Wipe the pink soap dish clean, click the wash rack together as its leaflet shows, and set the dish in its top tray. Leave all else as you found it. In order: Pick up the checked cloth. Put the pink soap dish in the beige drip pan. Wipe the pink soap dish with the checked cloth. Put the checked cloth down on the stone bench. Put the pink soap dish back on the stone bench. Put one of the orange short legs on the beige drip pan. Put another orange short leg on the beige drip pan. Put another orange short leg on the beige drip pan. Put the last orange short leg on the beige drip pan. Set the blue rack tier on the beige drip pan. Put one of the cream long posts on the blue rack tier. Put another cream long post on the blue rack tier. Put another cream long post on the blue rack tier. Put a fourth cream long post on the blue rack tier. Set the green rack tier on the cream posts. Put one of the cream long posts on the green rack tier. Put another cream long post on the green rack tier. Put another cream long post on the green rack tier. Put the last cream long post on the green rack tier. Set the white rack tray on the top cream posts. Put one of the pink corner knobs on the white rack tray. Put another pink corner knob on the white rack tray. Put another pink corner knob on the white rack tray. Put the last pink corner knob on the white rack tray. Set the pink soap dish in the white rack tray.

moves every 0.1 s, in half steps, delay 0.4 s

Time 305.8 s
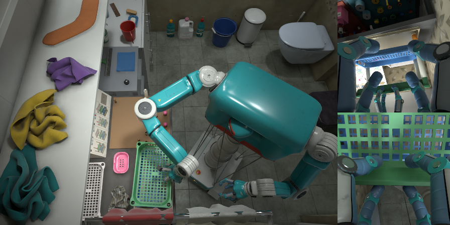C565 R508774293470596500570521568041t500473623i528500624m500527623r473500623e480714350 L574782274436577501540534415050t500532623i532500623m500468623r468500623e664785279

R484442544495498493500
R470458579493496491500
R462472596490496488500
R460484597490494486500
R460492597490494486500
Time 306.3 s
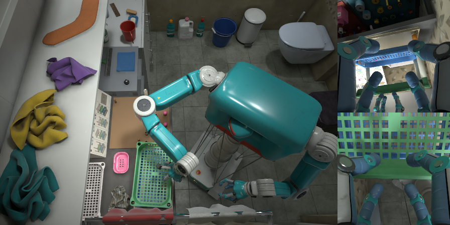C565 R507766295472596499570521568048t500469623i531500624m500531623r469500624e479710351 L574782274436577501540534415050t500532623i532500623m500468623r468500623e664785279

R459498599492496489500
R459500599492496489500
R459504599492494489500
R462512598492494489500
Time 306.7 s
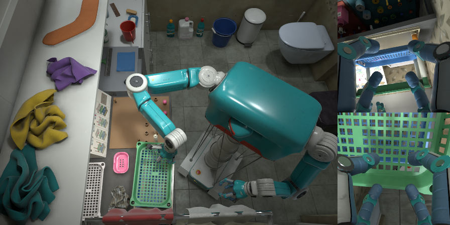C565 R499761315481598491570520569050t500468623i532500624m500532623r468500624e470706376 L574782274436577501540534415050t500532623i532500623m500468623r468500623e664785279

R466524596492496489500
R473542589492496489500
R482558582493496491500
R492572572495496493500
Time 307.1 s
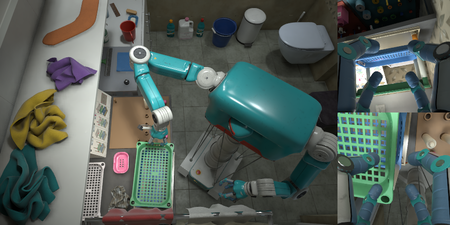C565 R490762336490598483569519570050t500468623i532500624m500532623r468500624e472700409 L574782274436577501540534415050t500532623i532500623m500468623r468500623e664785279

R499578561495498493500
R503568547495498495500
R505552537496498497500
R503526521
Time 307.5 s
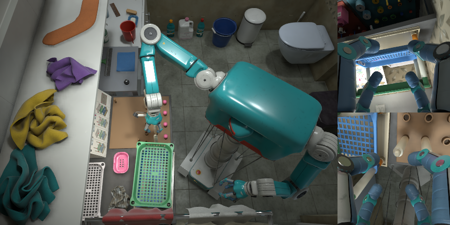C565 R486773355498597477568518571050t500468623i532500624m500532623r468500624e484689431 L574782275436577501540534415050t500532623i532500623m500468623r468500623e664785279

hold
R500498500
hold
R502502500t500504501i495500500m500495500r505500500
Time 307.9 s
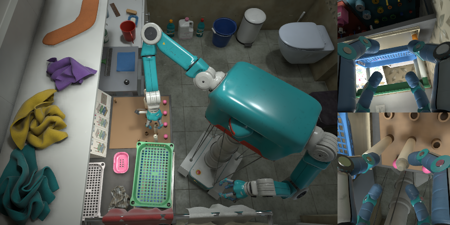C565 R487786365501597474568518571050t500468623i532500624m500532623r468500624e486688434 L574782275436577501540534415050t500532623i532500623m500468623r468500623e664785279

R504518499t500511501i487500500m500488500r513500500
R508538499t500512500i487500500m500488500r513500500
R504560499t500514499i486500499m500487499r513500499
R500574500t500504498i496500498m500496498r504500498
R500564500t500506497i491500496m500491496r509500496e477548478
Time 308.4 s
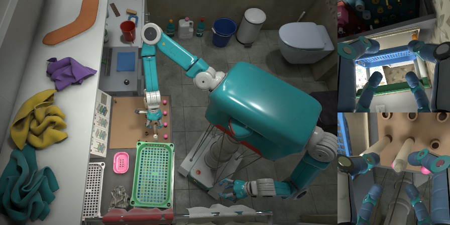C565 R487787365501597474568518571050t500468623i532500624m500532623r468500624e486689434 L574782274436577501540534415050t500532623i532500623m500468623r468500623e664785279

R500542500t500504500i496500500m500496500r504500500
R500518498t500499501i502500501m500503501r498500501
R502506502t500501499i496500498m500497499r505500498
Rt500506496i489500494m500489494r512500493
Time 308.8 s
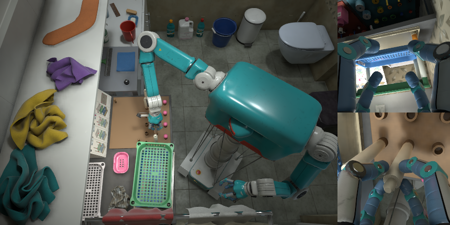C565 R488800365501597474568518571021t500483623i517500623m500518623r483500623e481698431 L574782274436577501540534415050t500532623i532500623m500468623r468500623e664785279

Rt500509495i485500492m500485493r515500492
R502498500m500487494
Rm500488494
hold
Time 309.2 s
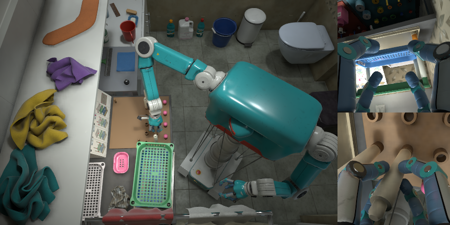C565 R488805365501597474568518571021t500483623i517500623m500518622r483500623e479702429 L574782274436577501540534415050t500532623i532500623m500468623r468500623e664785279

hold
R500468500
R498438500
R492414499
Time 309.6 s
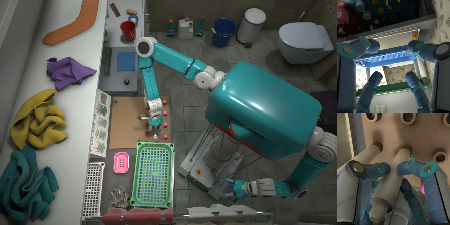C565 R488806365501597474568518571017t500485621i515500622m500516621r485500622e479702429 L574782274436577501540534415050t500532623i532500623m500468623r468500623e664785279

R486402500500500498500
R482396499
R486396498
R492396501
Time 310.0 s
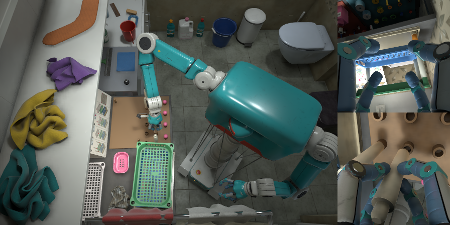C565 R487797365501597474568518571017t500485621i515500622m500516621r485500622e481698430 L574782274436577501540534415050t500532623i532500623m500468623r468500623e664785279

R496394501
R500396500
R503396496
R500406474500502500500
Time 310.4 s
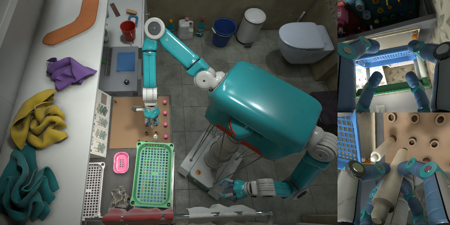C565 R483775364501597474568518571017t500485621i515500622m500516621r485500622e489684436 L574782274436577501540534415050t500532623i532500623m500468623r468500623e664785279

R498422447500504500500
R493448422502506498500
R489470406502508498500
R489486397500508500500
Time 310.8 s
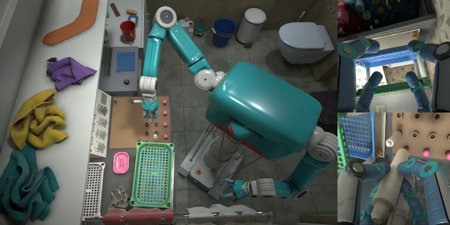C565 R483752363501597474568518571017t500485621i515500622m500516621r485500622e499675442 L574782275436577501540534415050t500532623i532500623m500468623r468500623e664785279

R491494398500508500500e422564396
R491496398500508500500e439552392
R489496397500508502500
R489496397502508500500
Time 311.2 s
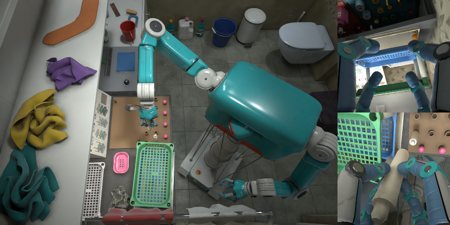C565 R481743345501597475571517568017t500485621i515500622m500516621r485500622e487683433 L574782274436577501540534415050t500532623i532500623m500468623r468500623e664785279

R486496399502508500500
R484496399500508500500
R484498401500508500500
R484498401500508502500
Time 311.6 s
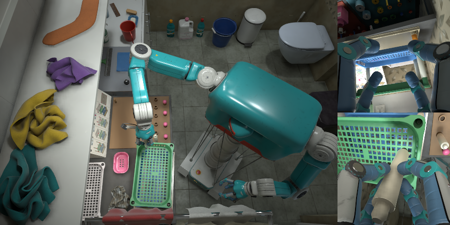C565 R478743322499597476575516564017t500485621i515500622m500516621r485500622e472696409 L574782274436577501540534415050t500532623i532500623m500468623r468500623e664785279

R482500398500508502500
R482504400500506500500
R484506401502506500500
R482508400500508500500
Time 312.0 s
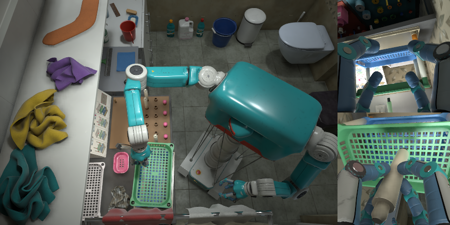C565 R475743300498598478579515559017t500485621i515500622m500516621r485500622e469702385 L574782274436577501540534415050t500532623i532500623m500468623r468500623e664785279

R484508405500508500500
R485506419500506502500
R491504440500504502500
R494500469
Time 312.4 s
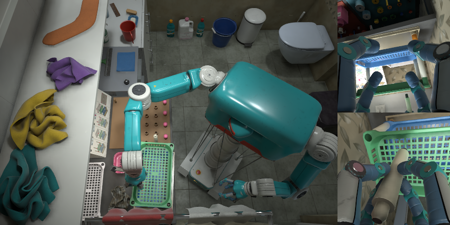C565 R470745277497598480582514555017t500485621i515500622m500516621r485500622e474704362 L574782274436577501540534415050t500532623i532500623m500468623r468500623e664785279

hold
hold
hold
R486504502494500497500
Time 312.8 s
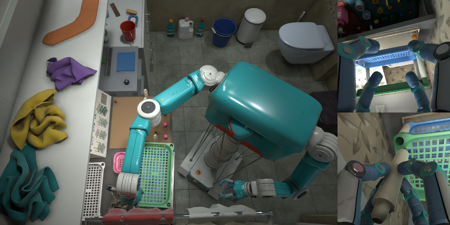C565 R467747261496598480584514552017t500485621i515500622m500516621r485500622e485703343 L574782274436577501540534415050t500532623i532500623m500468623r468500623e664785279

R471508502490500497500
R477506503
R493500503
R502506500
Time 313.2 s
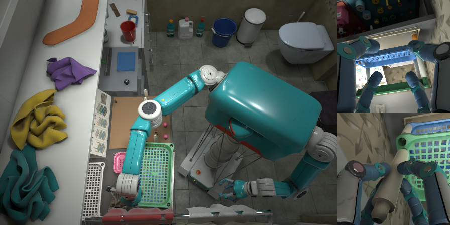C565 R467747261496598480584514552017t500485621i515500622m500516621r485500622e486703341 L574782274436577501540534415050t500532623i532500623m500468623r468500623e664785279

R502516500
R502522502
R500518502
hold
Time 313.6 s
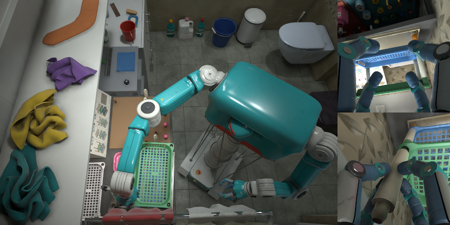C565 R463748261497597476584515551017t500485621i515500622m500516621r485500622e485705343 L573782274436577501540534415050t500532623i532500623m500468623r468500623e664785279

R502500500t500506497i486499493m501487494r512499494
hold
hold
R502496502t500510495i482499490m501483490r517499491
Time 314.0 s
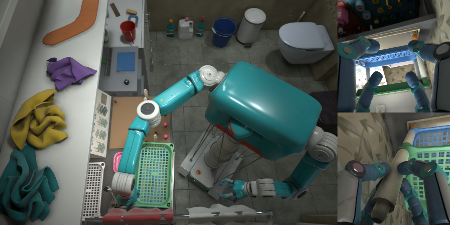C565 R463753261497597476585515551017t500485621i515500622m500516621r485500622e485707343 L574782274436577501540534415050t500532623i532500623m500468623r468500623e664785279

Rt500520487i469499477m501470478r530499478
Rt500527480i461500464m500462465r538500465
R502502502t500527479i461500463r538500464
R502506502
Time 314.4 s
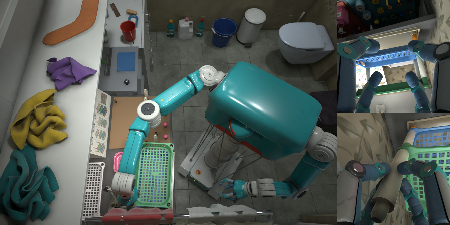C565 R463753261497597476584515551017t500485621i515500622m500516622r485500622e485707343 L574782274436577501540534415050t500532623i532500623m500468623r468500623e664785279

R502512502r538499465
R500514502
R500514502t500526480
R500512500
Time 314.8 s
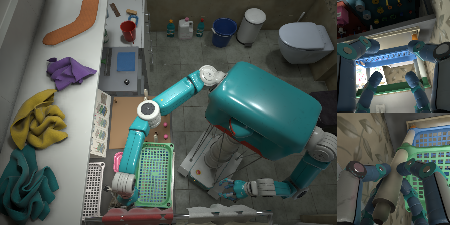C565 R463754261497597476584515551015t500486621i514500621m500515621r486500621e485707343 L574782274436577501540534415050t500532623i532500623m500468623r468500623e664785279

R500502500
R498492500
R498490500
hold
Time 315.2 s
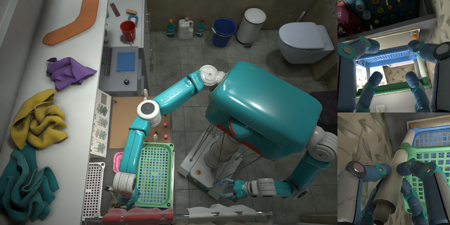C565 R463754262497597476584516551015t500486621i514500621m500515621r486500621e484708343 L574781275436577501540534415050t500532623i532500623m500468623r468500623e664785279

hold
hold
Rt500520486i468500475m500469476r531500476
R502494500t500507496i487500494m500488494r512500494
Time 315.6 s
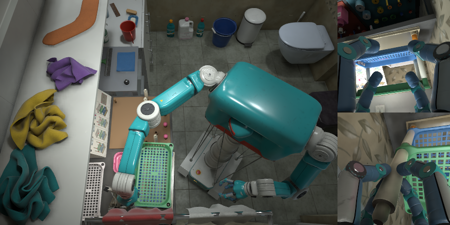C565 R463754261497597476584515551015t500486621i514500621m500515621r486500621e485707343 L574782274436577501540534415050t500532623i532500623m500468623r468500623e664785279

Rt500499500i501500500m500501500r499500500
Rt500498500i502500500m500502500r498500500
R500496502t500497500i503500500m500502500r498500500
Rt500497500i503500500m500503500r497500500
Rt500487501i514500501m500513501r486500500
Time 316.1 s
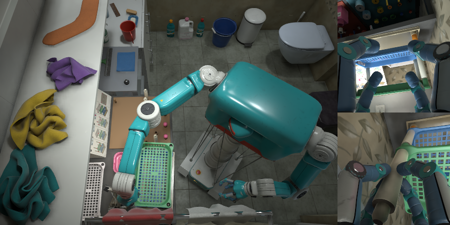C565 R463753261497597476584515551016t500486621i514500621m500515621r485500621e485707343 L574782274436577501540534415050t500532623i532500623m500468623r468500623e664785279

Rt500487502m500514501r485500501
Ri511500501m500511501r489500501
Rt500495501
hold
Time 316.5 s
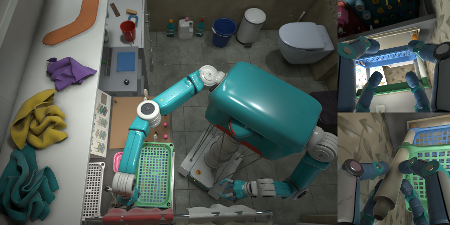C565 R463753261497597476584515551023t500482621i518500622m500519622r482500622e485707343 L574782274436577501540534415050t500532623i532500623m500468623r468500623e664785279

hold
R502496502t500499500i501500500
hold
hold
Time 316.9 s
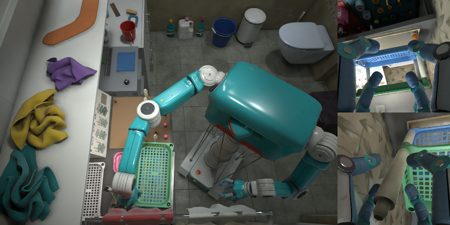C565 R463753261497597476584515551047t500470623i530500623m500531623r469500623e485707343 L574782274436577501540534415050t500532623i532500623m500468623r468500623e664785279

R502468502500500502500
R503436505499500506500
R511414510499500510500
R521412521501500510500
R540440542
R560474563500500502500
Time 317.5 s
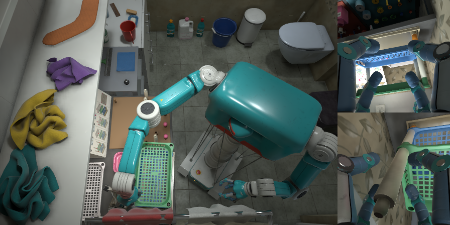C565 R463751261497597476584516551050t500468623i532500623m500532623r468500623e484706343 L574782274436577501540534415050t500532623i532500623m500468623r468500623e664785279

R565494578
R567500584
R560506589
R547512596
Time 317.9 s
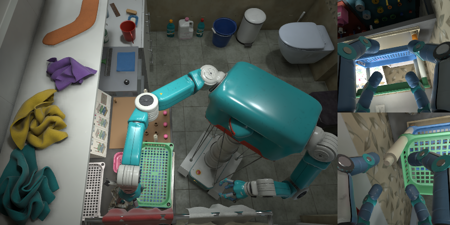C565 R468735266491597476583521551050t500468623i532500623m500532623r468500623e482698349 L574782274436577501540534415050t500532623i532500623m500468623r468500623e664785279

R532522600500500498500
R522526600
R518528602
R514530601501500496500
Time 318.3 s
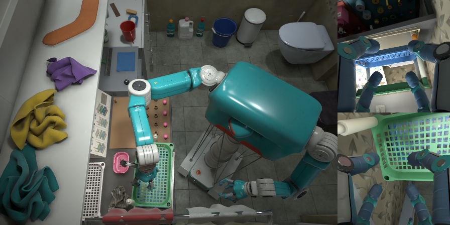C565 R480734281490596475583522551050t500468623i532500623m500532623r468500623e474698365 L574782274436577501540534415050t500532623i532500623m500468623r468500623e664785279

R510534600
R508538600e513482605
R502544595500500498500
R499548593
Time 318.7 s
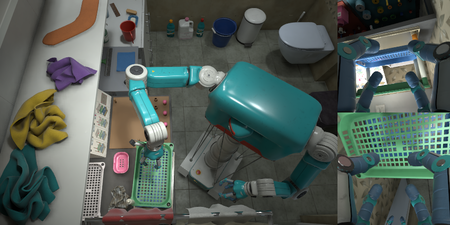C565 R487740305491596475583521551050t500468623i532500623m500532623r468500623e470699386 L574782274436577501540534415050t500532623i532500623m500468623r468500623e664785279

R495552590500500498500
R491556588
R491566577500498498500
R493578564
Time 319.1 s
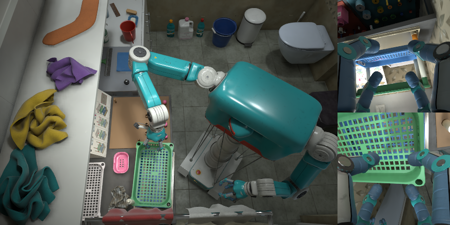C565 R489749327493597475584520551050t500468623i532500623m500532623r468500623e472696409 L574782274436577501540534415050t500532623i532500623m500468623r468500623e664784279

R495590538500500498500
R498596514
R500584500
R501566496
